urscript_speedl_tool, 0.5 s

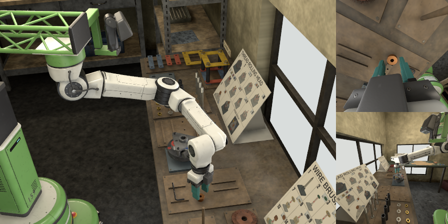R 67 1109 1020, 0 100 0, -70 0 -71, 42. Base. Camera 1962, -3 58 81, 100 5 0

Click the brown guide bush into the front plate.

speedl(in_tool([-0.001, 0.001, 0.015, 0.00, 0.00, 0.00]), a=5)
rq_move(142)
set_base([0.000, 0.000, 0.000])
